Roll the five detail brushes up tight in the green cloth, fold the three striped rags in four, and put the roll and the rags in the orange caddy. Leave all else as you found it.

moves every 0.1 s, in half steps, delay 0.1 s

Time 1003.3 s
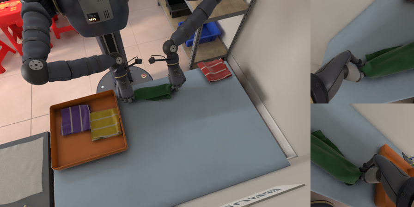C563 R461712363504600501529500404000t514537626i524549625m506551626r490540566l479539559e389632347 L515712378496600499462499592000t515463624i525451625m508452625r490459557l478459552e560634456

Rt502523492i497490496m499491496l501500497 Lr499499499
Rr500500497 L500504500r499499499
R500504498r500500497l501501497
R500506498r500500497 Lr500499499
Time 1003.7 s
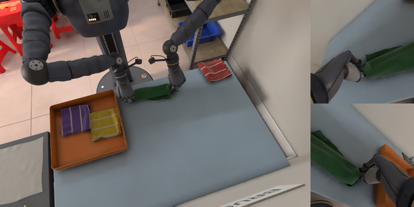C563 R461712363504600501529500404000t514538626i525547625m507550626r490540563l479539557e389632347 L515712378497600499462499592000t515463624i525451625m507452625r490458556l478458551e560634456

Rr500500497l500500498
R500504498i496493497r500500497l500500498 Lr500499500
Rl500500498
Rr500501497l500501498 L500506500
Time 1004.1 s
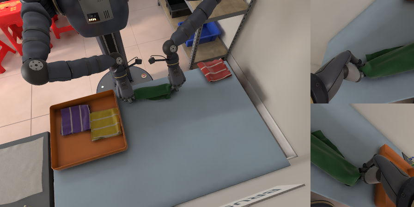C563 R461712363504600501529500404000t514538626i525547625m507550626r490540560l479539554e389632347 L515712378497600499462499592000t515463624i525451625m507452625r490457556l478458551e560634456

hold
Rl500501499
Rr499501499l500501499 L500504500
hold
Rr500501499l500501499
Rr500502499
hold
L500506500
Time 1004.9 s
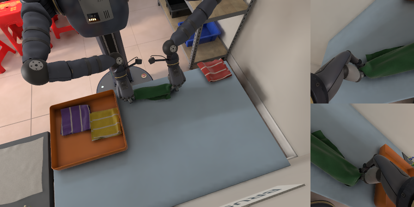C563 R461712363504600501529500404000t514538626i525547625m507550626r490543556l478542551e389632347 L515712378497600499462499592000t515463624i525451625m507452625r490457556l478458551e560634456

hold
hold
L502504500
R500506498
hold
R500504498 L500506500
hold
L500504500
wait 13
R500502498 L500502500
R500500498 L500500500
R500496498 L500496500
R500492500 L500494500
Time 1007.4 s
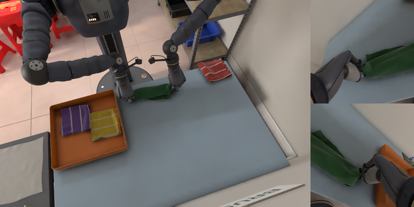C563 R461712363503600501529500404000t514538626i525547625m507550626r490543556l478542551e389632347 L515712378497600500462499592000t515463624i525451625m507452625r490457556l478458551e560634456

R500490500 L500490500
R500488500 L500488500
R500488500500500502500 L500488500
R500488500 L500488500
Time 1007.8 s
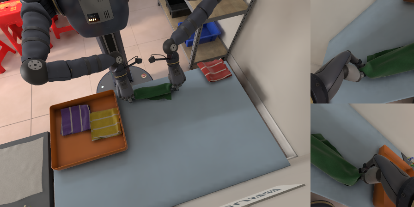C563 R461710362503600501529500404000t514538626i525547625m507550626r490543556l478542551e388631346 L515710378496600500462499592000t515463624i525451625m507452625r490457556l478458551e560633456

R500490500 L500488500
R500490500 L498490500
R498492500 L498492501
R498494500 L500494500
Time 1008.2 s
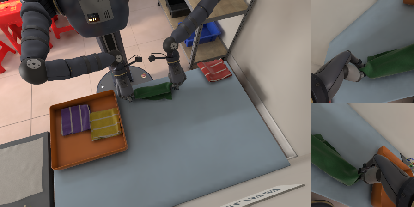C563 R461708362503600501529500404000t514538626i525547625m507550626r490543556l478542551e389629346 L515708378496600500462499592000t515463624i525451625m507452625r490457556l478458551e561632457

hold
L500498500
hold
hold
hold
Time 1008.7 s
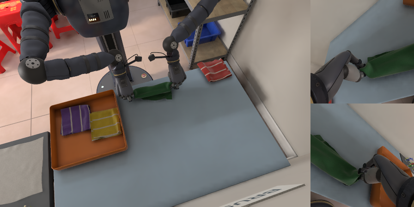C563 R461707362503600501529500404000t514538626i525547625m507550626r490543556l478542551e388629346 L515707378496600500462499592000t515463624i525451625m507452625r490457556l478458551e561632457

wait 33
R500498500 L500498500
R500496500 L500496500
R500494500 L500494500
R500492500 L500492498
R500490498 L500490498
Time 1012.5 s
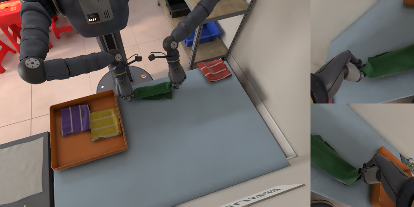C563 R461706362503600501529500404000t514538626i525547625m507550626r490543556l478542551e388629346 L515706378497600500462499592000t515463624i525451625m507452625r490457556l478458551e561632457

R500486498 L500488498
R500484498 L500486498498500500500
R500484498 L500484498
R501484496e497484497 L499482498
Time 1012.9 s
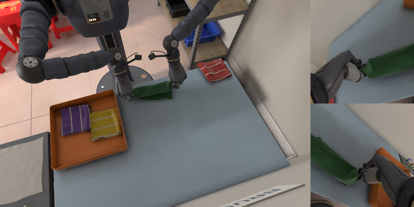C563 R461704362503600501530500404000t514538626i525547625m507550626r490543556l478542551e388627346 L516704377497600499462500592000t515463624i525451625m507452625r490457556l478458551e561631458

R501484496e497484497 L499484498
R500484498e496486499 L500484498e502488500
R500484498500500498500 L500484498e500490500
R500484498 L501484496e500494500
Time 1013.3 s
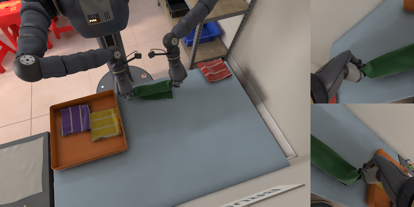C563 R461700361503600501529500404000t514538626i525547625m507550626r490543556l478542551e387624346 L516700377497600499462500592000t515463624i525451625m507452625r490457556l478458551e561630458

R500484498 L500486498e500496500
R501484496 L500482498
R500484498 L500484498
R500484498 L499484498
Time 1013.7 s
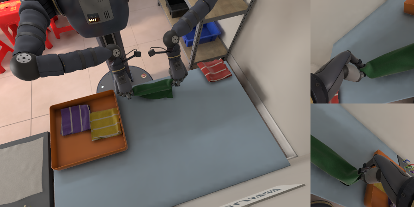C563 R461697361503600501530500404000t514538626i525547625m507550626r490543556l478542551e386622345 L516697376497600499462500592000t515463624i525451625m507452625r490457556l478458551e561629459

R500486498 L499486498
R500488498 L500488498
R500490498 L500490498
R500492498 L500492498
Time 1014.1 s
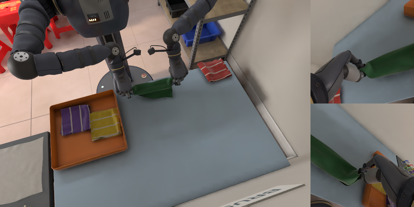C563 R462694360503600501530500404000t514538626i525547625m507550626r490543556l478542551e386621345 L516694376497600499462500592000t515463624i525451625m507452625r490457556l478458551e561628459

L500494500
R500498500
L500498500
hold
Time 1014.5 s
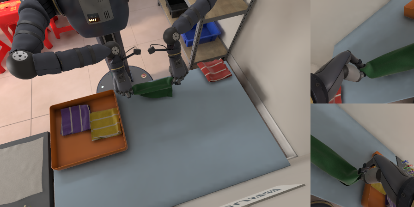C563 R462693360503600501530500404000t514538626i525547625m507550626r490543556l478542551e385620345 L516693376497600499462500592000t515463624i525451625m507452625r490457556l478458551e561628459

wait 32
R500496500 L500498500
R500494498498498500500 L500496498
R501490496 L499490496498500500500
R501488496 L499488496
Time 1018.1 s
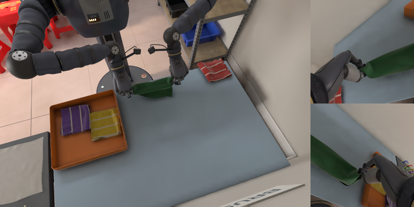C563 R462692360504600501530500405000t514538626i525547625m507550626r490543556l478542551e385620345 L516692375497600499462500592000t515463624i525451625m507452625r490457556l478458551e561628459

R499486494 L499484494
R500482492498500500500 L500482492498500500500
R501482488496500499500 L501482488
R502482484496500499500e498482501 L500482484496500499500
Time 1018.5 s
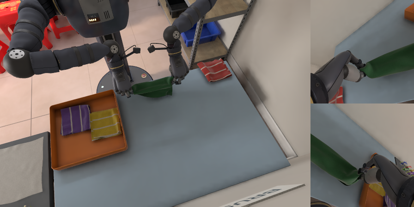C563 R462689358504600500530499405000t514538626i525547625m507550626r490543556l478542551e384618345 L516689374497600497462501592000t515463624i525451625m507452625r490457556l478458551e561627458

R503482480496500499500 L501482480
R502482476496500499500 L500482475496502499500
R500484473497500497500 L500484473494502499500
R499486471495500497500 L499488471495500497500
